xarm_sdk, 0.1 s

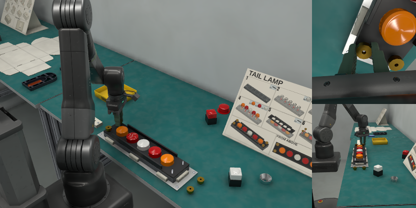R 372 174 55, 0 1 -100, -87 -48 0, 23. Base. Camera -335 -735 902, 60 58 -55, 69 -73 -2
arm.set_servo_cartesian([372.0, 174.3, 54.9, -179.9, 0.3, -61.0])
arm.set_gripper_position(179)
base.move(0.0, 0.0, 0.0)

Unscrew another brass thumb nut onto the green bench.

arm.set_servo_cartesian([371.8, 174.3, 54.4, -180.0, 0.3, -33.0])
arm.set_gripper_position(1)
base.move(0.0, 0.1, 0.0)
